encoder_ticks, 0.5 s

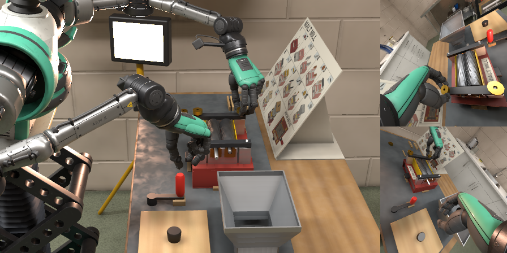R joints -25 82 42 132 88 -63 3, 415 -269 203, 0 0 -100, 82 57 0, 18, tips 15 31 124, 23 63 125, 6 64 125, -10 40 66, -21 39 60. L joints 95 41 -89 88 100 -53 -22, 570 69 146, 0 -1 -100, -43 90 -1, 17, tips 15 -31 124, 23 -62 125, 5 -63 125, -10 -42 56, -22 -41 51. Torso joints 215. Base. Camera 385 -1299 858, 3 87 -49, 100 -4 0
1764,2982,2524,3551,3054,1331,2082,18,15,31,124,23,63,125,6,64,125,-10,40,66,-21,39,60,3123,2516,1040,3051,3186,1444,1798,17,15,-31,124,23,-62,125,5,-63,125,-10,-42,56,-22,-41,51,215,0,0,2048

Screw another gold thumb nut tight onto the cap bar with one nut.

1764,2980,2525,3551,3054,1329,2081,18,15,31,124,23,63,125,6,64,125,-10,40,66,-22,39,60,3086,2240,1161,2575,3361,964,973,2,15,-40,121,23,-56,124,6,-59,123,-10,-43,56,-21,-41,51,215,0,0,2048
